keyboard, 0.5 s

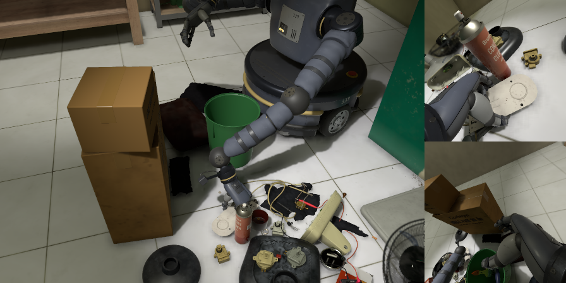R -57 592 1212, 19 57 -80, -96 29 -2, 83, tips 15 -2 124, 21 95 126, 4 97 125, -12 97 122, -28 98 106. L 64 1044 756, -7 99 -8, -73 0 68, 51, tips 15 0 124, 15 -89 125, 6 -44 65, -10 -41 57, -21 -41 52. Camera 1064, -1 67 74, 100 2 0

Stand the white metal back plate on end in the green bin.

R> a8 r22 s12 i4 e7 l21 x42 thumb 0 19 0 index 0 -19 0 middle 0 -20 0 ring 0 -20 0 little 1 -16 2 L> a12 r45 w11 x15 middle 0 -1 -1 ring 0 -2 -2 little 0 -1 -1
